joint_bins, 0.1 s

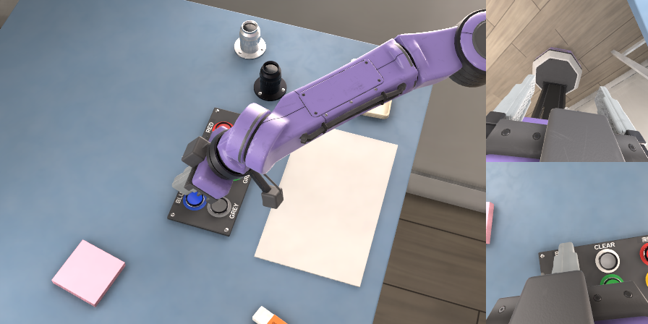R joints 110 38 56 51 -72 -73 75, 729 -469 29, 43 -36 -83, -64 -77 0, 0. L joints 132 11 82 87 93 114 -144, 405 -41 171, 0 0 -100, 0 -100 0, 94. Torso joints 598. Camera 874 168 1077, -19 -51 -84, -93 37 -1

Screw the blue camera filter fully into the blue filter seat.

132 132 126 137 126 127 133 0 128 128 128 128 128 128 128 255 128
